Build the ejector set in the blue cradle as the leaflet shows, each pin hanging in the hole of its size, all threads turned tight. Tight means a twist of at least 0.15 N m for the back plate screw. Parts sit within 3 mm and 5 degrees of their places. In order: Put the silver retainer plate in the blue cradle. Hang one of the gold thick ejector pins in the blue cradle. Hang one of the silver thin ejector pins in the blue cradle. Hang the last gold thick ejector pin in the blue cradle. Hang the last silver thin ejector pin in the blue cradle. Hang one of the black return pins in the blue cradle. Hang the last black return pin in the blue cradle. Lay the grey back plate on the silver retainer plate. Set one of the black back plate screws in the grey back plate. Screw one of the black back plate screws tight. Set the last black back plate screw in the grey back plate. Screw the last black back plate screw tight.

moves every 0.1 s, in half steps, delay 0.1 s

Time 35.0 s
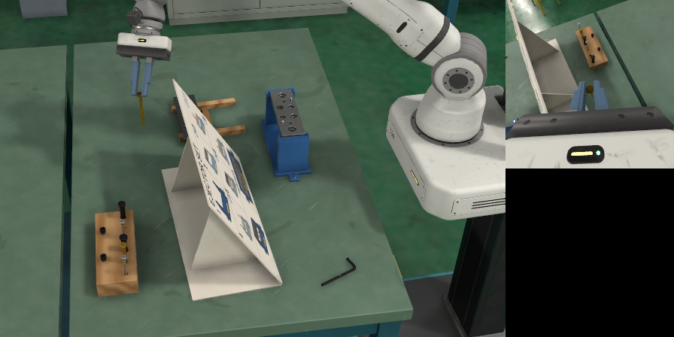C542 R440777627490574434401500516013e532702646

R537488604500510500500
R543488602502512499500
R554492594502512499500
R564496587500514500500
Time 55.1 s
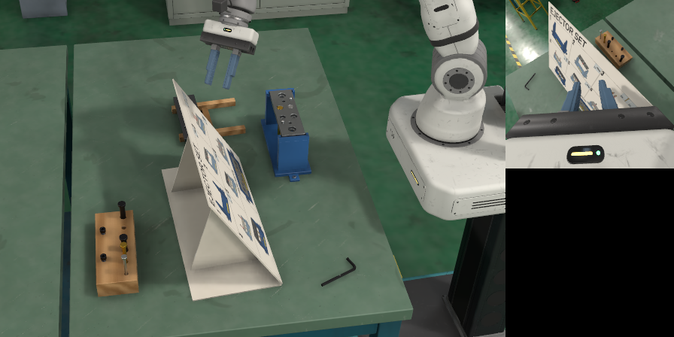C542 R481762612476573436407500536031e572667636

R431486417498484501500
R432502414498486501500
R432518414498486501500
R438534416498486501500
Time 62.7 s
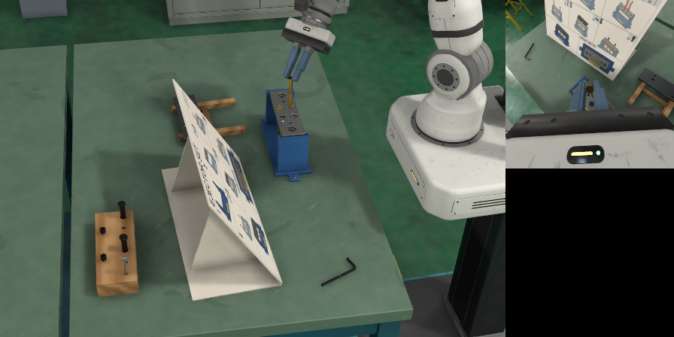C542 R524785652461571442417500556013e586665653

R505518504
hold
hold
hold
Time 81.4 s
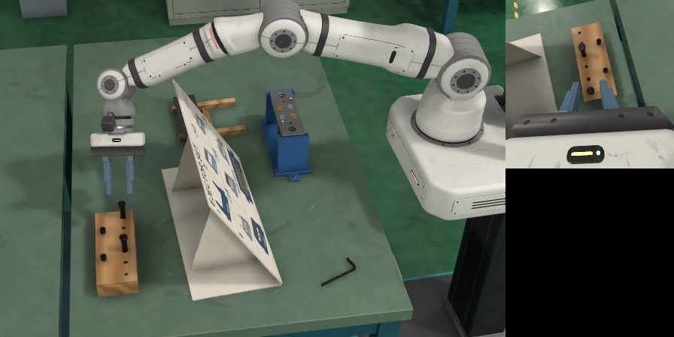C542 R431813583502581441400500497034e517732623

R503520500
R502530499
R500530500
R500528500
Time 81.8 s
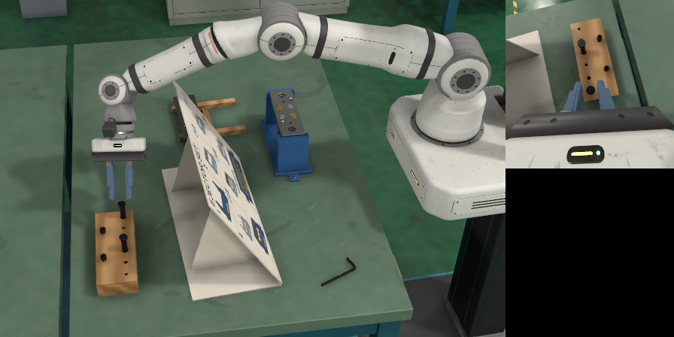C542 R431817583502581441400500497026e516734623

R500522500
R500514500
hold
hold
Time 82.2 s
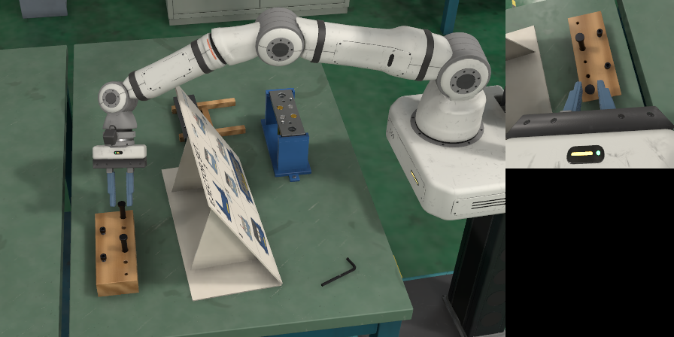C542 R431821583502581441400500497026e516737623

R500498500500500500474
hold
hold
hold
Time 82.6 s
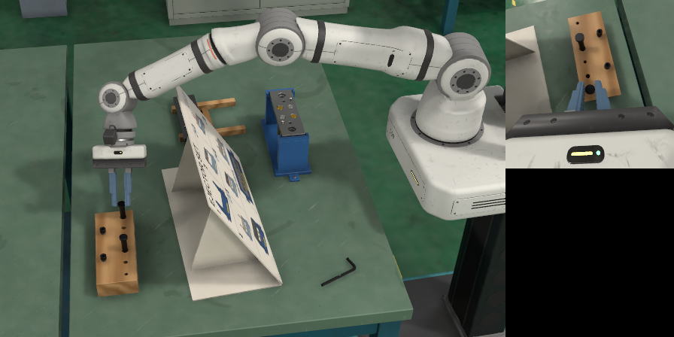C542 R431821583502581441400500497017e516737623

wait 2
R501488502
R501474502
R500448500
R500426500
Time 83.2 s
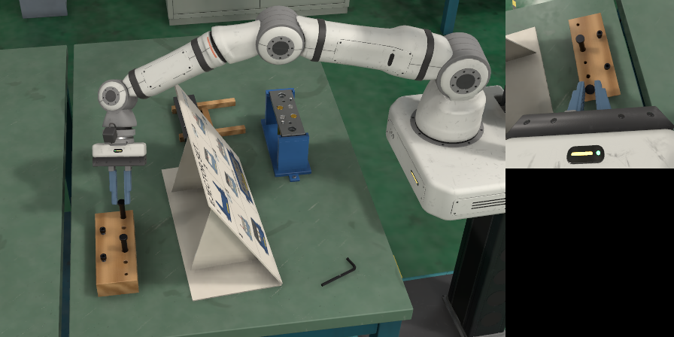C542 R431819583502581441400500497017e516736623

R501406502
R504396505
R506398525500502500500
R510408550500504500500
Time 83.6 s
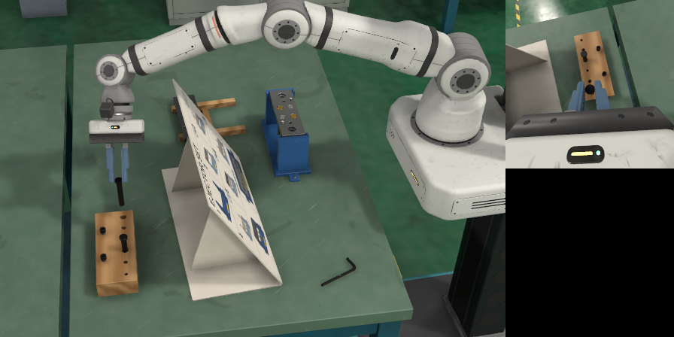C542 R431801583502581441400500497017e519726624

R512430578500506500500
R514450594500508500500
R517468604500508500500
R519476607500508500500
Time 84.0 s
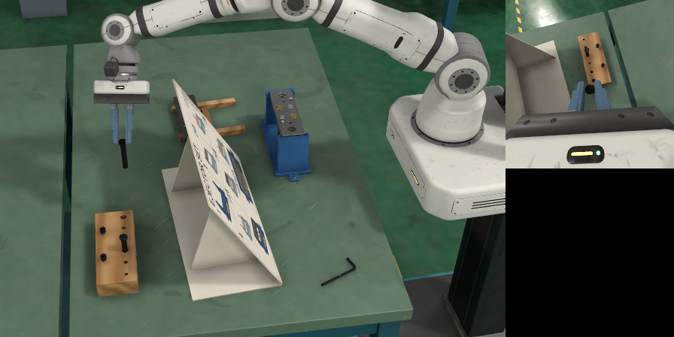C542 R433786597499581441400500502017e524713631

R522482608500510500500
R522484608500510500500
R525486608500510500500
R527486607500510500500
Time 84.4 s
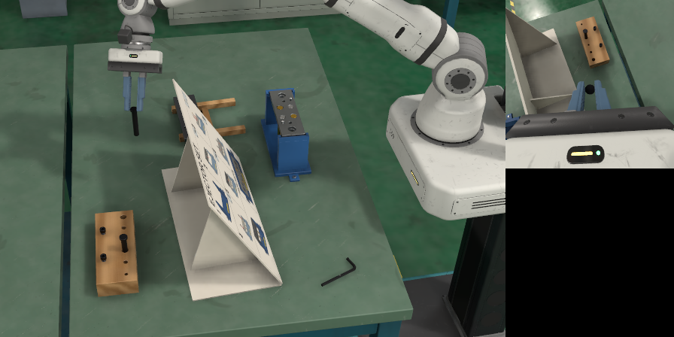C542 R437782620494581441400499509017e529706642

R531486606502512499500
R534486604502512499500
R542488601499514498500
R548490599500514500500
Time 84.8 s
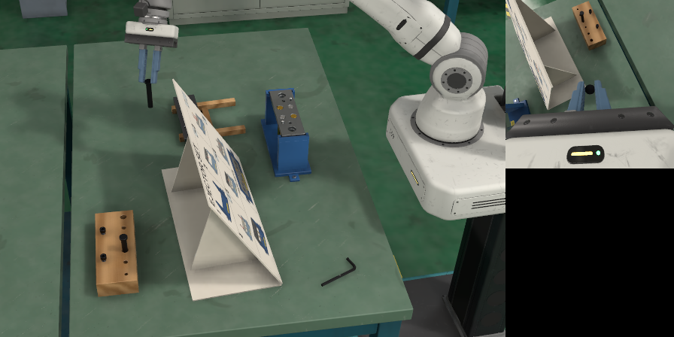C542 R444779642490581442401500517017e534701652

R559492593500516500500
R569496583500518500500
R579500571500520500500
R590506558502522499500
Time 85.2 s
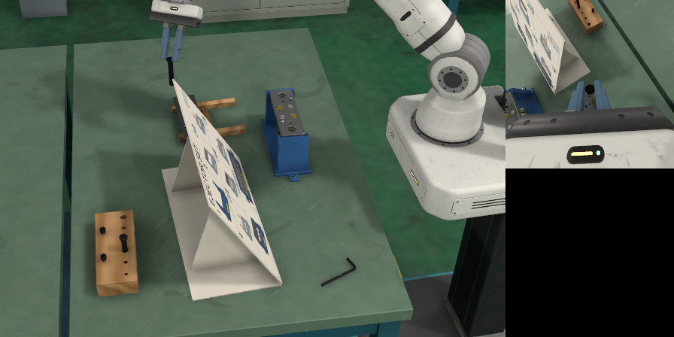C542 R455778662483580443404500528017e544693661

R598510542502522499500
R603512529502522499500
R606516519499522498500
R607516511499522498500
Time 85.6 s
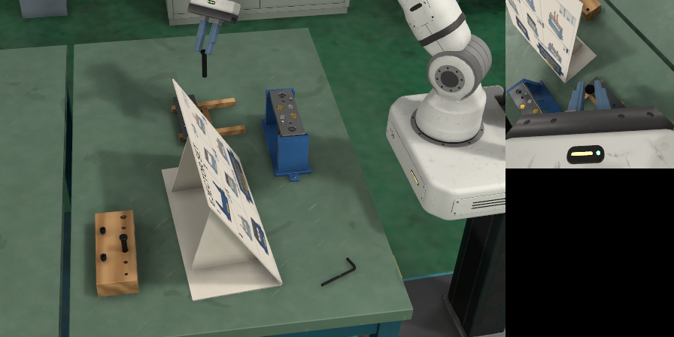C542 R475780672474581447410499544017e558682663

R606518506500522500500
R607518503502522499500
R607522503500522497500
R604524506499522498500
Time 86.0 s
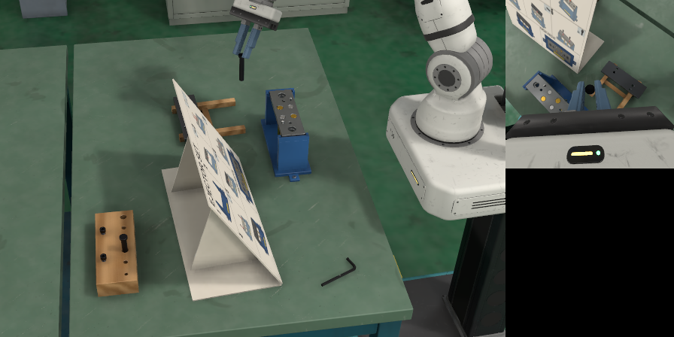C542 R497784673465581452419499558017e572673661

R591530505500520500500
R572532504500514500500
R546532501500508497500
R521526502500504497500
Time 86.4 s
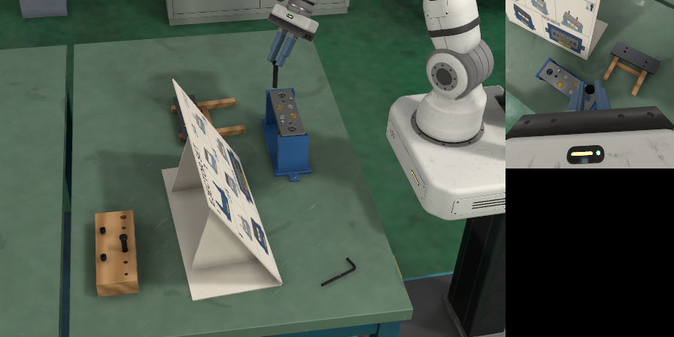C542 R517790674459580457428499569017e582668660

R507514500500502500500
hold
hold
hold
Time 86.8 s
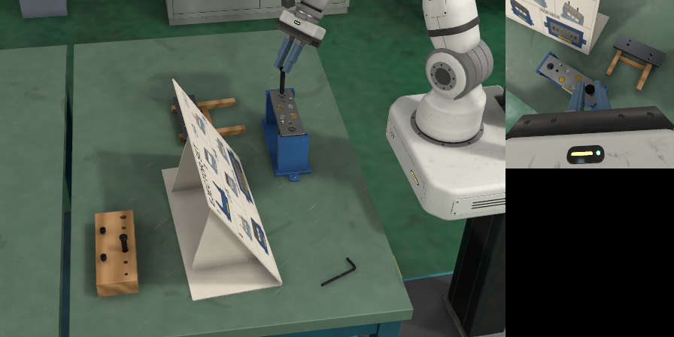C542 R519793675458581458429500570017e581669662

R500506503
R500514503
R500518503
R500520500
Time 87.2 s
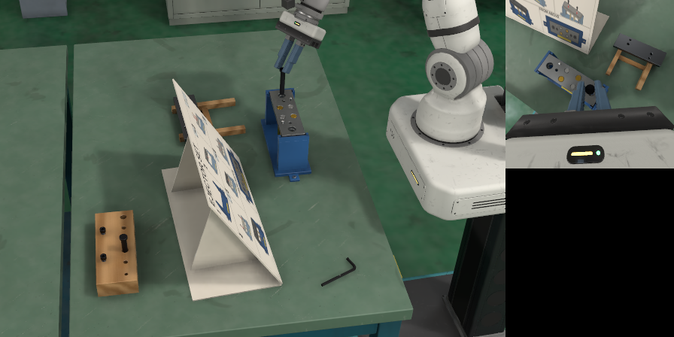C542 R519795675458581458429500570017e581670663

R500526500
R500536500
R500550500
R500558500
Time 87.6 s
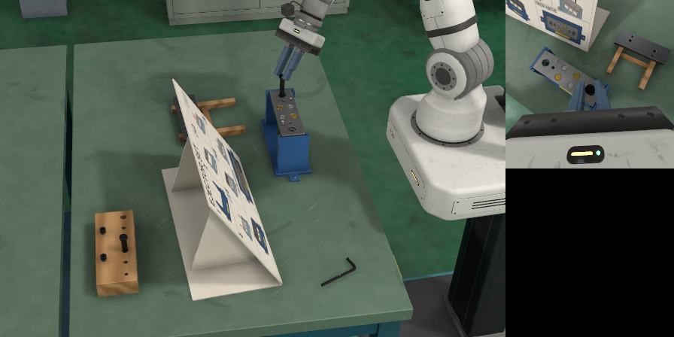C542 R519800675458581458429500570017e577673666

R500550500
R500536500
R500516500
R500506500
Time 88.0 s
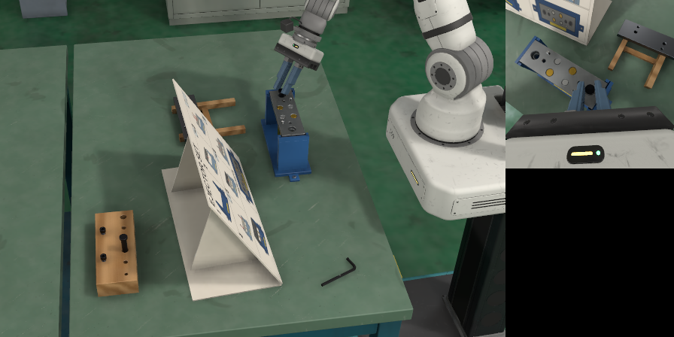C542 R519811675458581458429500570017e571678672

hold
hold
R500498500500500500510
R500498500500500500506
hold
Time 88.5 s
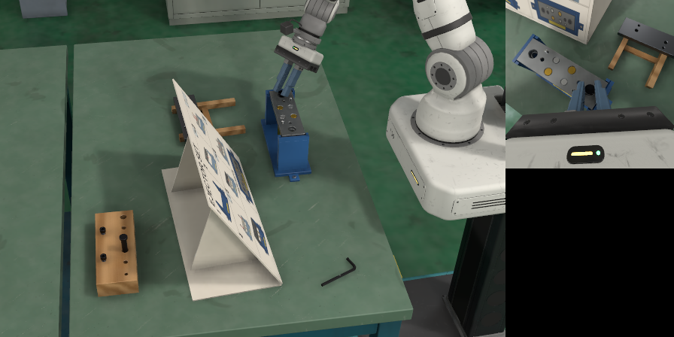C542 R519811675459581458429500570017e571679673

hold
hold
hold
hold
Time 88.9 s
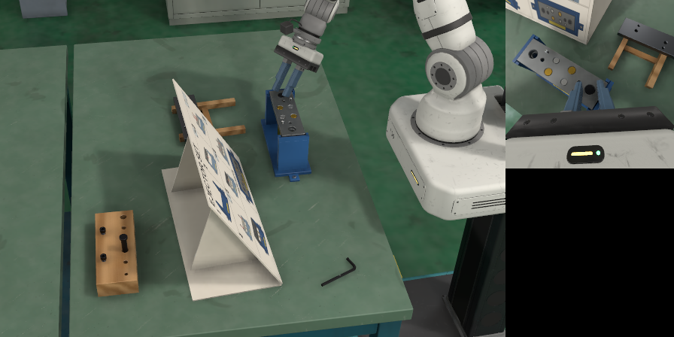C542 R519811675458581458429500570023e571679673

hold
hold
hold
R500490500
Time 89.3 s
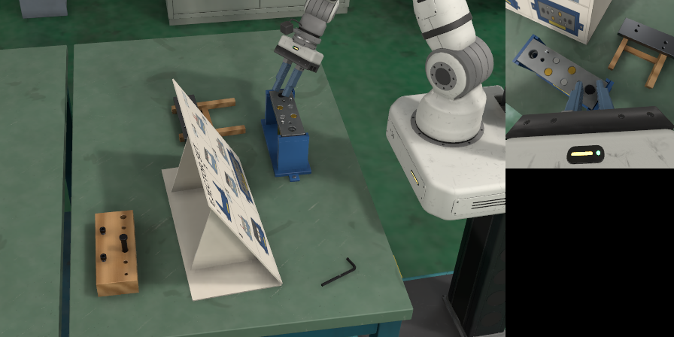C542 R519811675458581458429500570023e571679673

R499476498
R491454487500498500500
R478438474500494500500
R464430454500490500500
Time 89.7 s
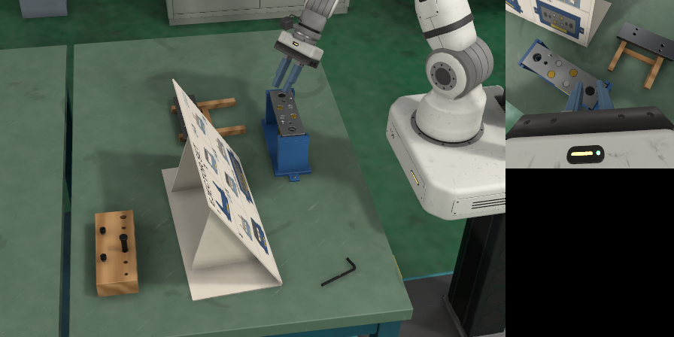C542 R519806674459581458429500570023e573676669

R452430441498488501511
R443434430497486500500
R441438427497486500500
R440440425498486501500
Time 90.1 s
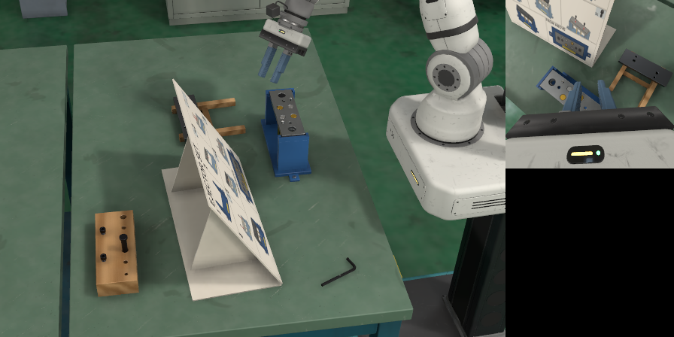C542 R509792663462581454423500564032e576669657

R441440427498486501500
R441440427498484501500
R438442426498486501500
R439444423498486501500
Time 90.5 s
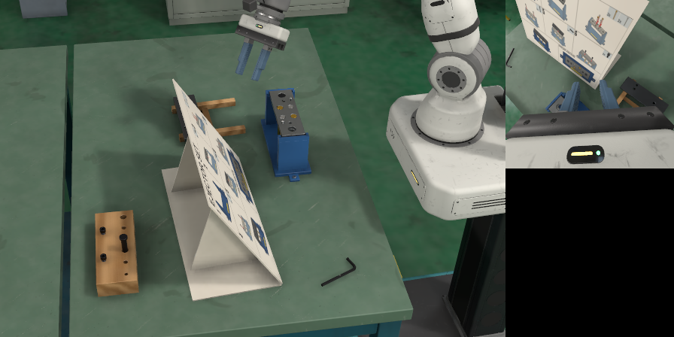C542 R497780647467580450417501556034e576667647

R440444425498486501500
R439446423498484501500
R438450422498484501500
R435458419498484501500
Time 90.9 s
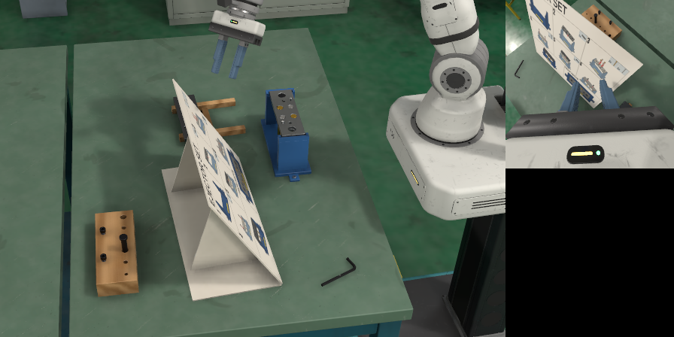C542 R484768631472580447411500546034e573667641

R437464417498484501500
R436476416498484501500
R433486413497484502500
R435504411497484502500
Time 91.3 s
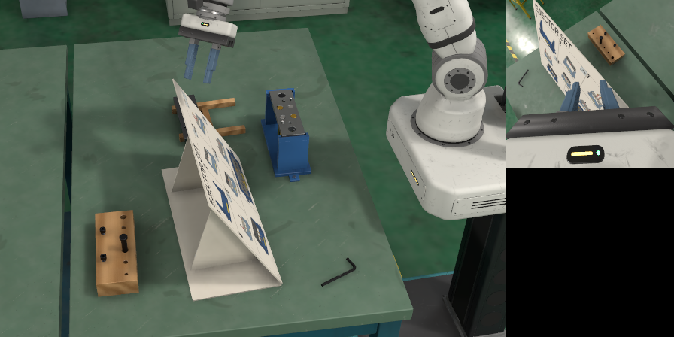C542 R471760613479580443407500536034e565671636

R438520412498486501500
R442536414498486501500
R444550417498486501500
R449562424498488501500
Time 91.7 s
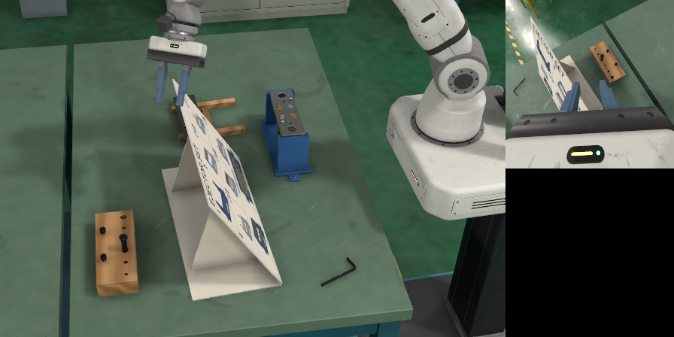C542 R457764595485579440403500525034e551679630

R453570426498488501500
R456574430498488501500
R459578434498490501500
R460582435498492501500
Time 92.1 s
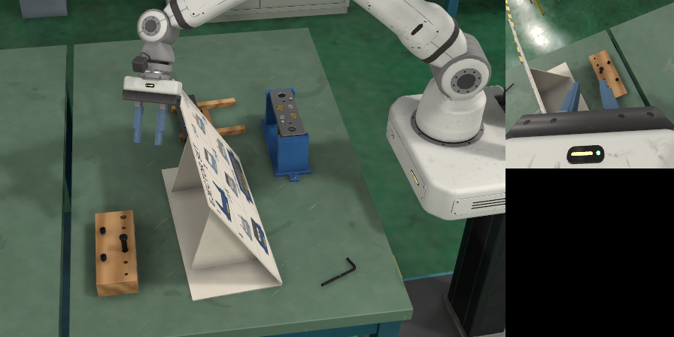C542 R447778579491579439401501516034e537693623

R464586437498492501500
R465588442498492501500
R467588445498492501500
R471584454498492501500
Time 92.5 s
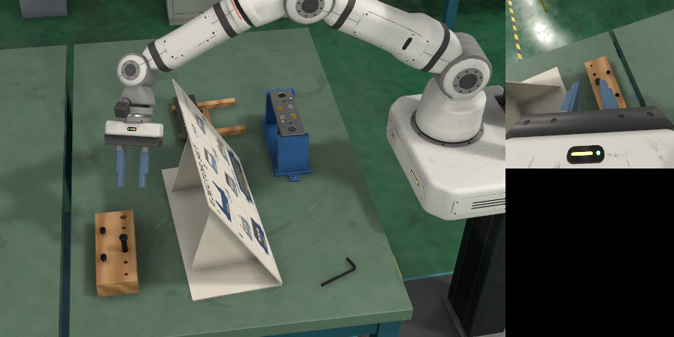C542 R439795565495578438400501509034e526710616

R480576465
R487556482498498501500
R495534494
R499516498
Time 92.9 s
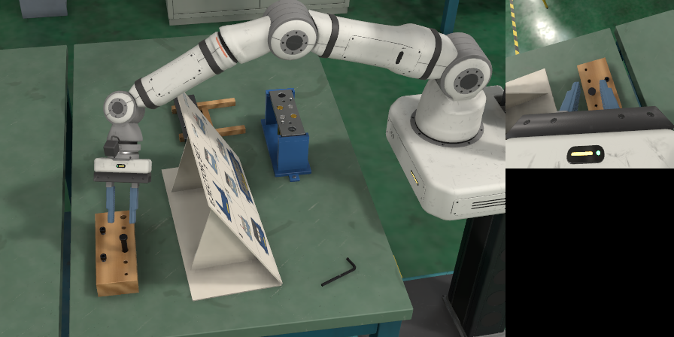C542 R435811558497578437400501505034e520727611

hold
hold
hold
R501510502500500500492
R501520502
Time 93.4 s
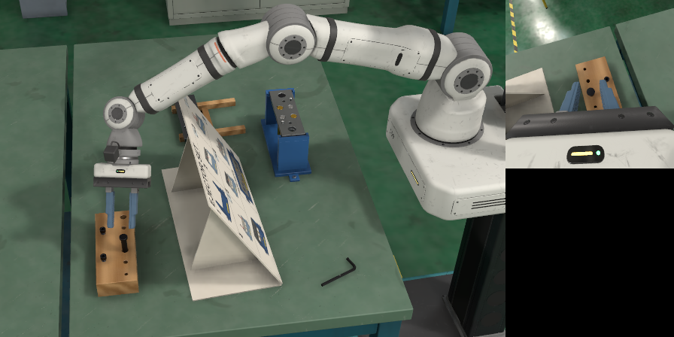C542 R435813557497578437400500505034e519728611

R500528500
R500530500
R500528500
R500522500
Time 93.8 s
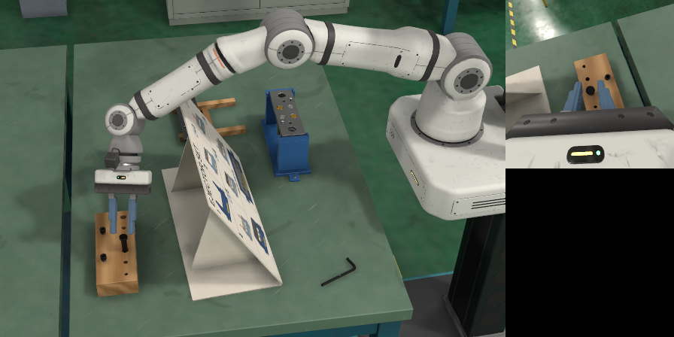C542 R435818558497578437400500505026e518731611

R500512500
hold
hold
R503500500500500500475
hold
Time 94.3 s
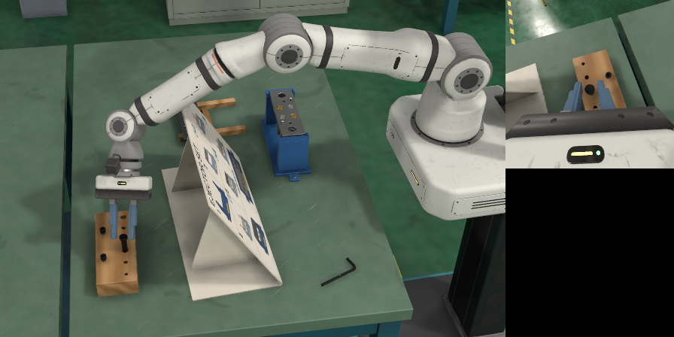C542 R435821558497578437400500505026e518733611

R500498500
hold
hold
hold
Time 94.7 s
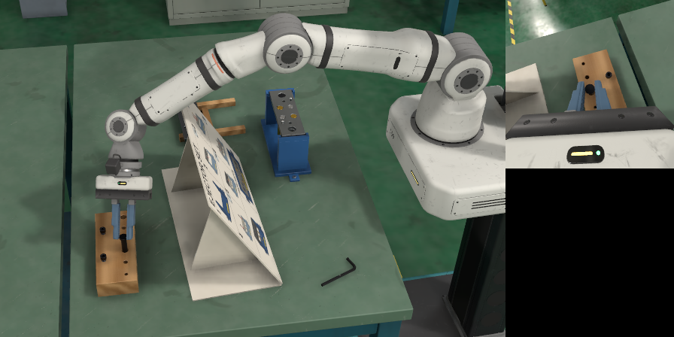C542 R435821558497578437400500505017e518733611

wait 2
R500488500
R500472500
R500444500
R501422502
R501400502
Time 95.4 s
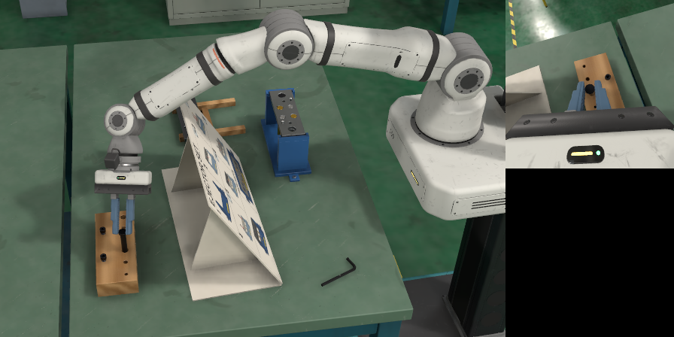C542 R435816557497578437400501505017e519730611

R502390503
R510386510
R518388521500500500500
R526390533500502500500
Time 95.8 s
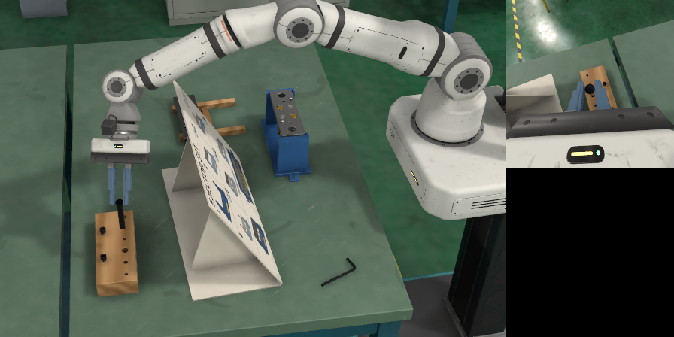C542 R435794558497578437400500505017e524717612

R534396540
R542402546500502500500
R545406551500502500500
R546408556500504500500
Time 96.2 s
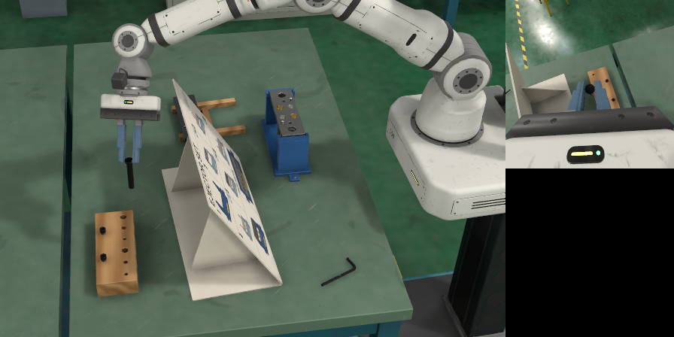C542 R442772566496578437400500506017e533700617

R550412558
R555418561502502499500
R560424565502504499500
R567436567
